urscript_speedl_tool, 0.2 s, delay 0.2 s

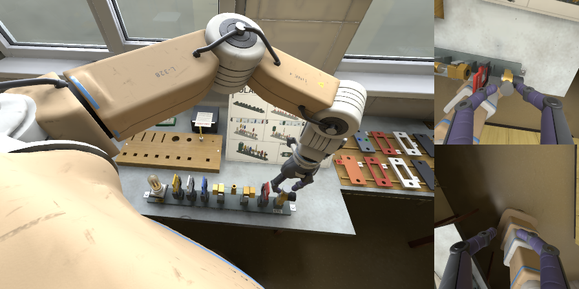R 418 437 -98, -1 100 -1, -38 -1 -92, 35, tips 0 -26 146, 0 25 147. L 205 510 252, -1 100 -1, 99 1 13, 33, tips 0 25 146, 0 -24 147. Base. Head 41 50. Camera 649, 0 77 64, 100 0 0

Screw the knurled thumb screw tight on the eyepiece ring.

speedl(in_tool([0.000, 0.000, 0.000, 0.00, 0.00, 0.00]), a=5) # right
rq_move(185) # right
set_thumb([0.000, 0.000, 0.000]) # right
set_index([0.000, 0.000, 0.000]) # right
speedl(in_tool([0.000, 0.004, 0.000, 0.01, 0.01, -2.07]), a=5) # left
rq_move(189) # left
set_thumb([0.000, 0.000, 0.000]) # left
set_index([0.000, 0.000, 0.000]) # left
set_base([0.000, 0.000, 0.00])
set_head([0.00, 0.00])
